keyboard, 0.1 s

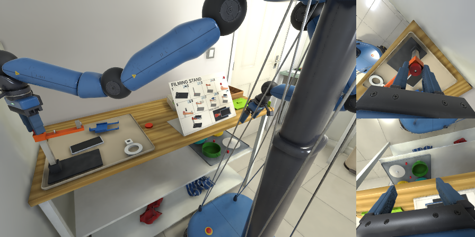R 412 496 861, -18 94 30, -86 0 -51, 94. L -508 318 492, -1 100 -1, -91 -1 42, 34. Base. Camera 538, -1 50 87, 100 1 0

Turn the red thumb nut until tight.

L> q5 z7
